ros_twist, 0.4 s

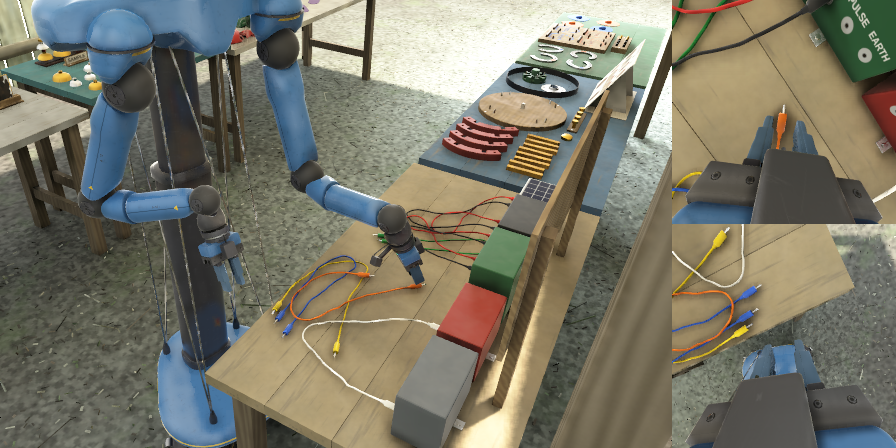R 309 -142 117, 40 0 -91, 0 -100 0, 30. L 562 295 52, 20 36 -91, 88 -48 0, 30. Base. Camera 1254 -770 1079, -57 60 -57, 71 70 4

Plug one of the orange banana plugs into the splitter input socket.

right_twist: {linear: {x: 0.000, y: 0.000, z: 0.000}, angular: {x: 0.00, y: 0.00, z: 0.00}}
right_gripper: {position: 0.030}
left_twist: {linear: {x: -0.001, y: 0.002, z: -0.080}, angular: {x: 0.00, y: 0.00, z: 0.04}}
left_gripper: {position: 0.000}
cmd_vel: {linear: {x: 0.000, y: 0.000}, angular: {z: 0.000}}
